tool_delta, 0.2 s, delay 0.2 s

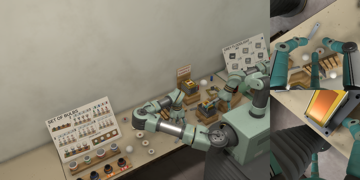R 401 1223 1215, -45 87 -22, 78 50 38, 142, tips 0 -112 126, 62 36 147, -62 35 146. L 126 1194 1079, 0 100 0, -90 0 -45, 38, tips 0 27 147, 23 -14 147, -23 -13 147. Base. Camera 1344, -7 63 77, 99 12 0

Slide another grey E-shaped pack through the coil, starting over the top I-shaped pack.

R502496501500500500500t500500501i498497500m500500500 L500500500500500500501t500500500i500500500m500500500 B500500500
